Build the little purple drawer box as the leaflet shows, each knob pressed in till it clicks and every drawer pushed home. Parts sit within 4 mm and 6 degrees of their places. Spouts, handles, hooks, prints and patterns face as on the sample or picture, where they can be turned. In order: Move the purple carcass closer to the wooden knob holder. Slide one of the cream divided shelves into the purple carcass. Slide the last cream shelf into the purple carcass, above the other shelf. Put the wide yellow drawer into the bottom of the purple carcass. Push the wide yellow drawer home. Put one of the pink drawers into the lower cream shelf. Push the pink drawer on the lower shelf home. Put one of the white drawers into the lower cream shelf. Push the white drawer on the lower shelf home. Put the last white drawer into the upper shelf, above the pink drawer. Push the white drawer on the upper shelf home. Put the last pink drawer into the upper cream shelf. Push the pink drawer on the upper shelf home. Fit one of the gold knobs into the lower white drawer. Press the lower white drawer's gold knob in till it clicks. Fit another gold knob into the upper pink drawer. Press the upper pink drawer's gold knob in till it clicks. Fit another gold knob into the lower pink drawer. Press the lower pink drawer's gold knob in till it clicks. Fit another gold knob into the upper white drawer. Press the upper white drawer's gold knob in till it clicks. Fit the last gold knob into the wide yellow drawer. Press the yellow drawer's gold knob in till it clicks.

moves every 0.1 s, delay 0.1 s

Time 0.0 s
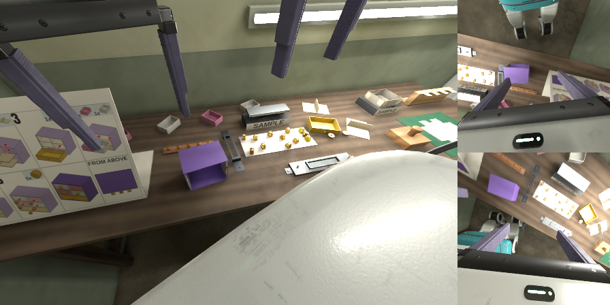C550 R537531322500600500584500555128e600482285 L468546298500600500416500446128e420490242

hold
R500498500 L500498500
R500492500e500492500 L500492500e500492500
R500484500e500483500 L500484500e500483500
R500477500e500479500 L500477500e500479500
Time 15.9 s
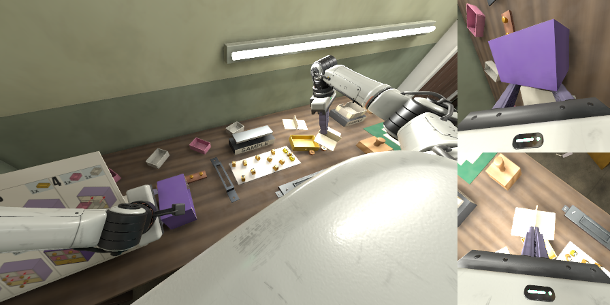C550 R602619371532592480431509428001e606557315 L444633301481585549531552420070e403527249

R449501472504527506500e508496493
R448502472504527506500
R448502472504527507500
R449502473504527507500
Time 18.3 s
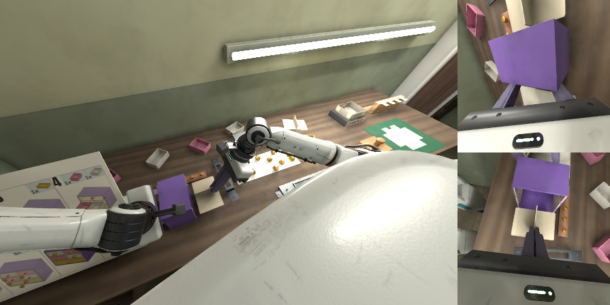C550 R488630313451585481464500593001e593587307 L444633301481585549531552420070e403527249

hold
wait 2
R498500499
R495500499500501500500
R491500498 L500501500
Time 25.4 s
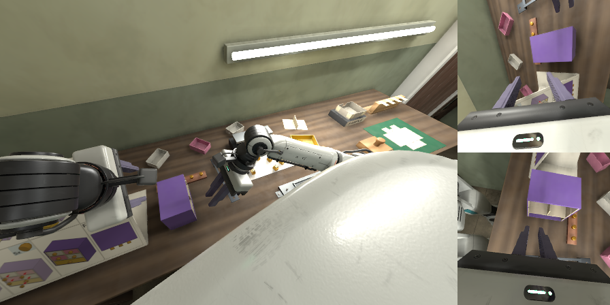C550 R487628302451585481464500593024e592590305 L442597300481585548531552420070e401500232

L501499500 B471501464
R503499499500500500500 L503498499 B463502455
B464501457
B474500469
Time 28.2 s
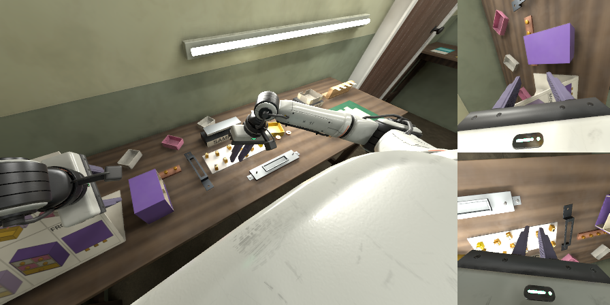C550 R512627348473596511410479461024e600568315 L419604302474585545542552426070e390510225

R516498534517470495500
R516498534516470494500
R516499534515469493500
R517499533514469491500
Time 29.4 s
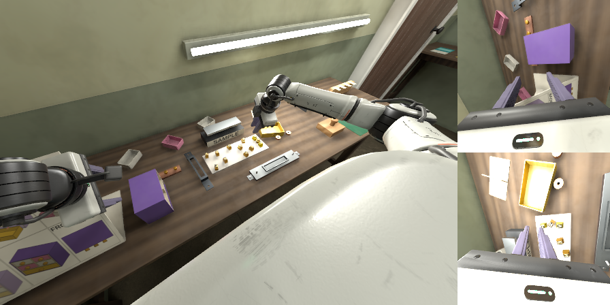C550 R535625393490592539531540414024e600562318 L419604302474585545542552426070e390510225

R518498533511471483500
R517498533511471483500
R516497533511472482500
R516497533511472482500
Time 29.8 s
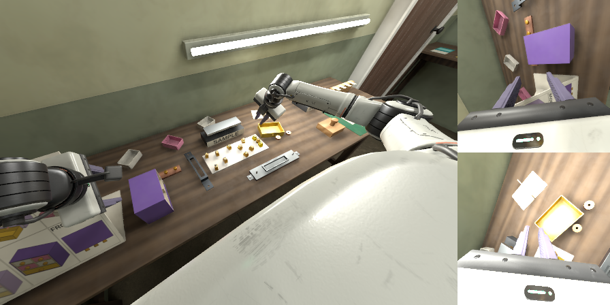C550 R543624407495586550574537444024e598561320 L419604302474585545542552426070e390510225

R516497533511472482500
R516497533511472482500
R515499532511472482500
R515502531510475481500
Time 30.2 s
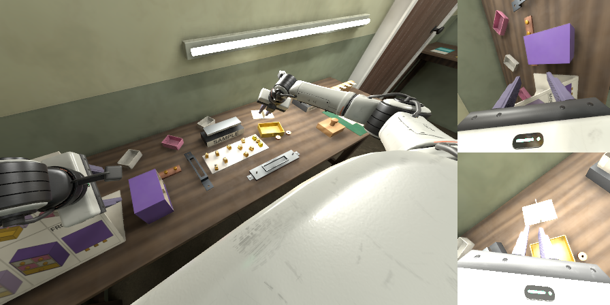C550 R550624422493579561597518487024e598560320 L419604302474585545542552426070e390510225

R514506527508479481500
R508510516505488488500
R502512505502496496500
R501508500
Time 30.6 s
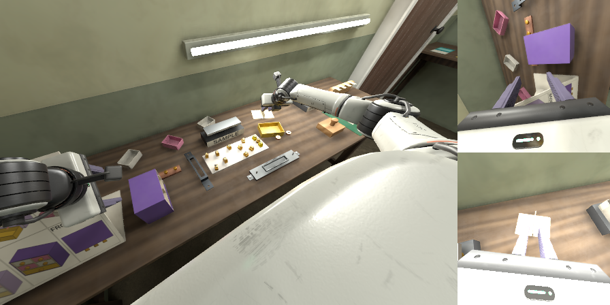C550 R554628430494575566600500508024e595562322 L419604302474585545542552426070e390510225

hold
hold
hold
hold
R500504500 L501508500
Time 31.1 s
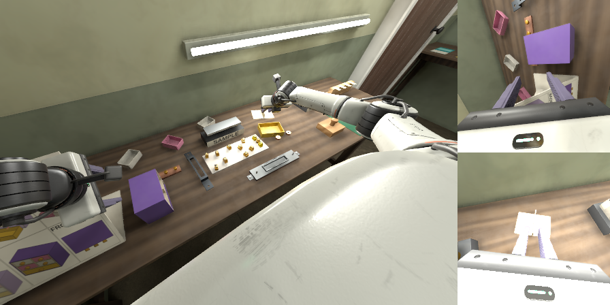C550 R554628430495575566600500508024e595562322 L419604302474585545542552426070e390510225

R500508501 L501519501
R499514501500500499500 L501532502500499500500e495527512
R499519500 L502541501e494539514
R500519500 L503544501e497537514
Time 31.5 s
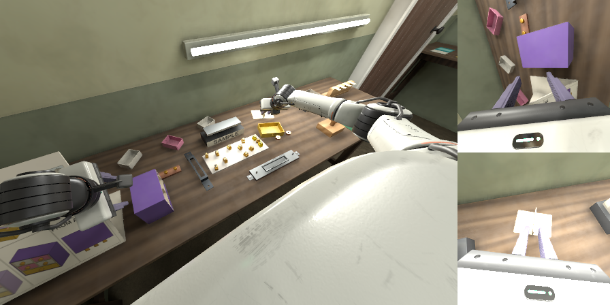C550 R554634430495575566600499508024e593564322 L420618302474585545542552426070e389521230

R500515500 L503540502e501529513
R500510500 L504530502e503521511
R500506500500501500475 L504519502e502514507
R500502500 L503511501e502509505
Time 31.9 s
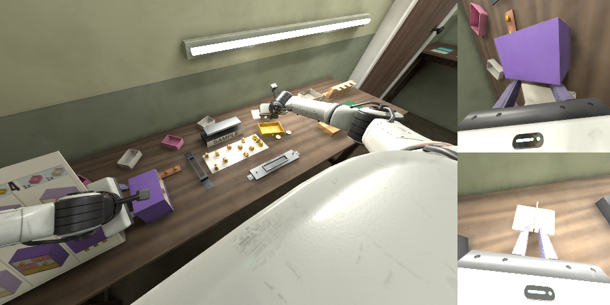C550 R554639430496575566600499507024e591566322 L421631303474585545542552426070e390531235

L502506500e501504503
hold
hold
hold
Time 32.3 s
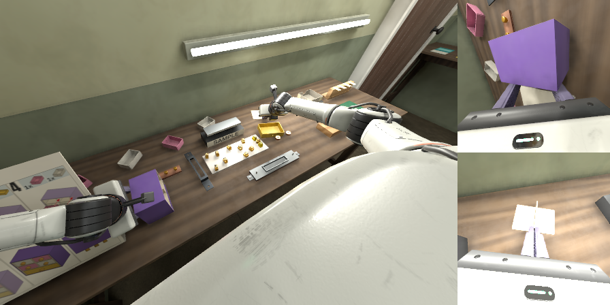C550 R554639430496575566600499507001e591567322 L422633303474585545542552426070e390532236

L500500501
hold
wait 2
R500497500
R500491500
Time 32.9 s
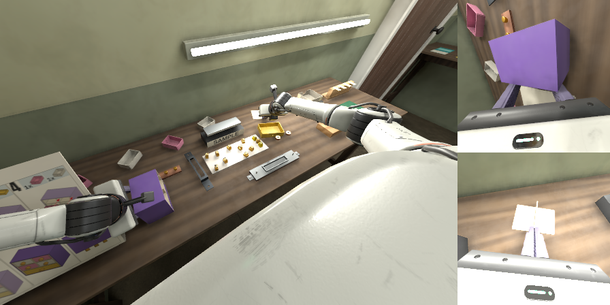C550 R554639430496575566600499507001e591566322 L422633303474585545542552426070e390532236

R499475498499502502500
R499463494497505505500
R497464484494513512500 L500500499
R494471475491520518500
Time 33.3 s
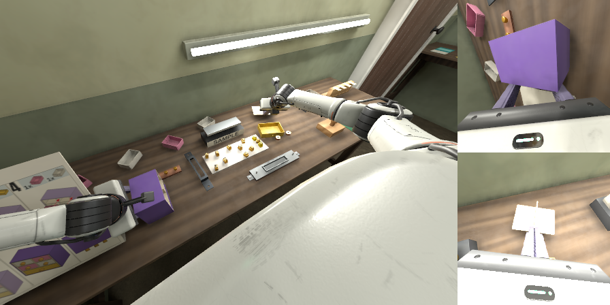C550 R553627428495577564600506500001e596561321 L422633303474585545542552426070e390532236

R493476472489523521500
R492479471489525522500
R491480470489525522500
R490481470488525522500
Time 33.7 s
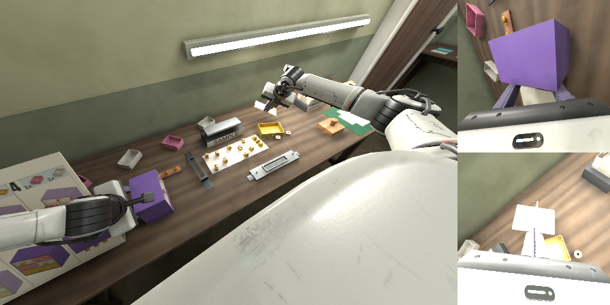C550 R550617415491584554586534463001e602556318 L422633303474585545542552426070e390533236

R489483471488525521500
R487486471488525520500
R486488471487526519500
R484490471486526518500
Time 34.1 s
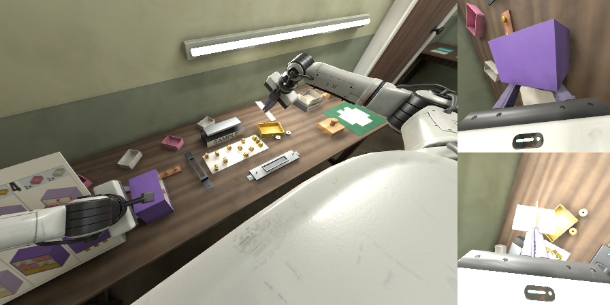C550 R545609402482588544551546428001e606552316 L422633303474585545542552426070e390533236

R483493471485526516500
R481495471485527516500
R478497470485527515500
R477499469484527514500
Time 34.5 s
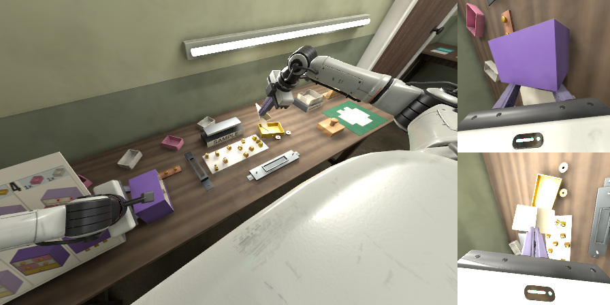C550 R537606389475591533506535407001e607552315 L422633303474585545542552426070e390532236

R475500470483527513500
R475500470483527512500
R476500471482527512500
R477500471482527511500
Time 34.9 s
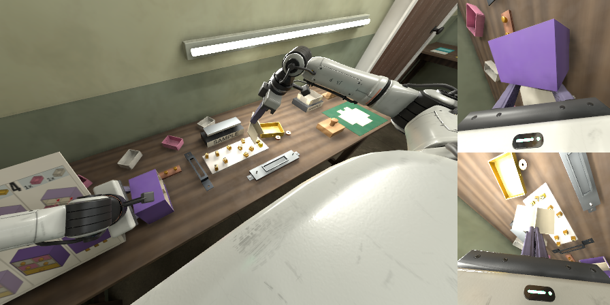C550 R526606375468592521461508408001e606553316 L422633303474585545542552426070e390532236

R477500470481528509500
R477500470481528508500
R476500470480527507500
R476500470479527506500
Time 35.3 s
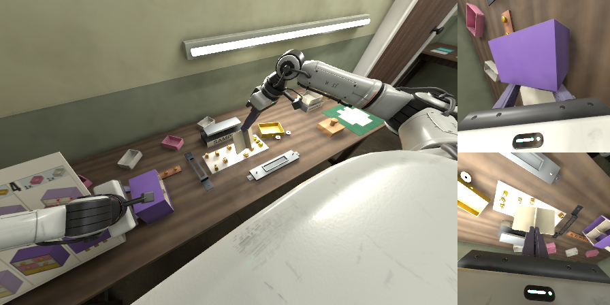C550 R515606362462592509428477435001e604556317 L422633303474585545542552426070e390532236

R475500471479527505500
R475500471479527504500e492505505
R475502472478526503500
R475503474478526502500
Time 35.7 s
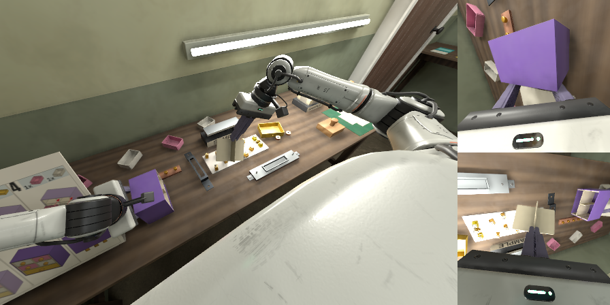C550 R504606349456590497412456480001e600559319 L422633303474585545542552426070e390532236

R475506476478526501500
R474507478478526500500
R472508479477526499500
R471510481476525499500
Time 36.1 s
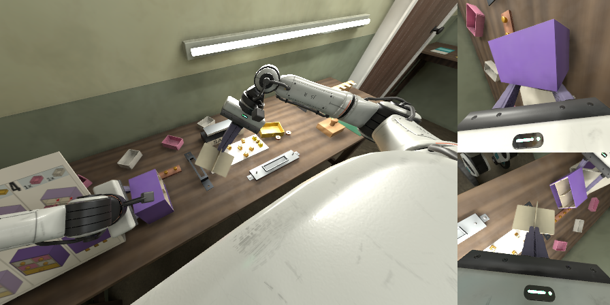C550 R492609338451586485415457531001e593565322 L422633303474585545542552426070e390532236

R471512482476524498500
R470513483476524497500
R469514484476524496500
R470516485477523496500
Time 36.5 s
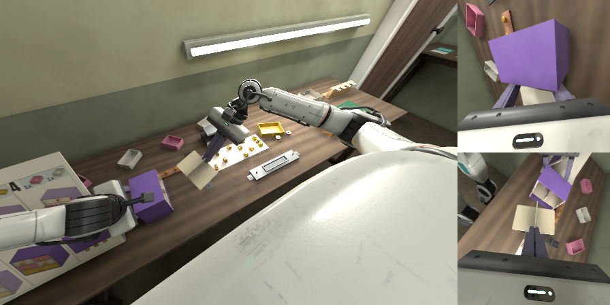C550 R479614330447580473434480572001e583573323 L422633303474585545542552426070e390532236

R475518487483517498500
R481520489491509499500
R487513493497504500500
R492504496
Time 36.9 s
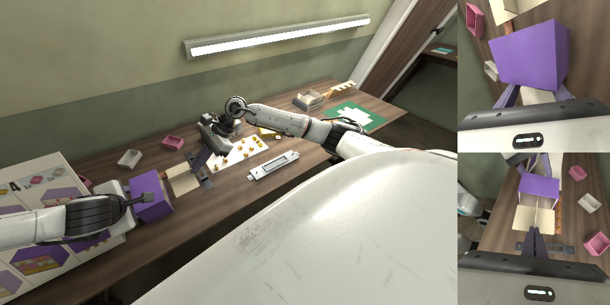C550 R468622325443575467450500587001e577578322 L422633303474585545542552426070e390532236

R497500498500500500500
hold
hold
hold
